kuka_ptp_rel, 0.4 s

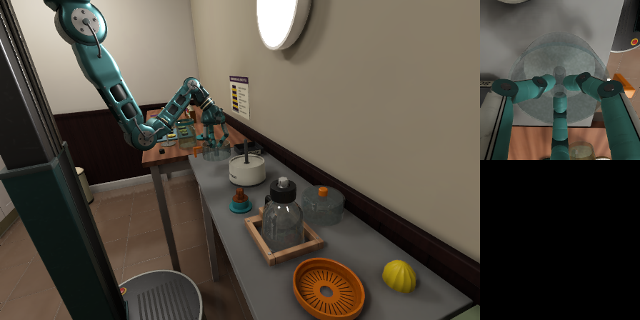R joints -15 9 120 -31 -100 -141, 440 40 105, 1 0 -100, -80 60 -1, 14, tips 0 -15 150, 11 7 150, -15 9 151. Torso joints 747. Base. Camera 123 -829 413, 41 83 -38, 89 -46 -6

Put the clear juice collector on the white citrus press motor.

PTP_REL {A1 8.67, A2 9.44, A3 7.64, A4 1.80, A5 -11.15, A6 -13.40}
GRIP(0.0)
